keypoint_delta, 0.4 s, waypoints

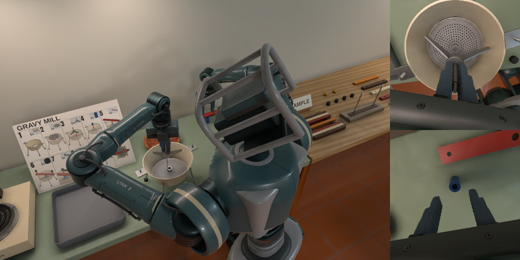R 32 844 1131, -1 100 0, 92 1 40, 44. L -138 711 727, 1 100 0, 100 -1 3, 10. Base. Camera 925, -3 65 76, 100 4 0

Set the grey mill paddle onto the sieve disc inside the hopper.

R498549505502500499501500501 L502547498494500502503499501 B500500500
